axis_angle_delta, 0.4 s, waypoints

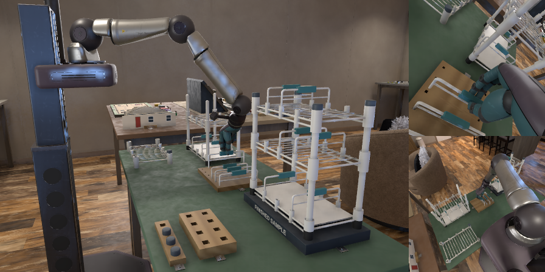R 572 -110 114, 0 0 -100, 0 100 0, 8, tips 15 34 124, 23 57 126, 7 57 125, -10 42 56, -21 41 52. Base. Camera 83 -1282 481, 31 92 -23, 95 -32 -1

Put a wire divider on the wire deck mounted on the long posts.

position: 0.3 2.2 16.7; rotation: 0.64 0.29 0.72 0.9; gripper: 0.0; thumb: 0.1 1.0 -0.3; index: -0.1 -0.6 -0.2; middle: -0.1 -0.4 -0.2; ring: 0.0 0.0 -0.1; little: 0.1 0.0 0.0
base: 0.0 0.0 0.0
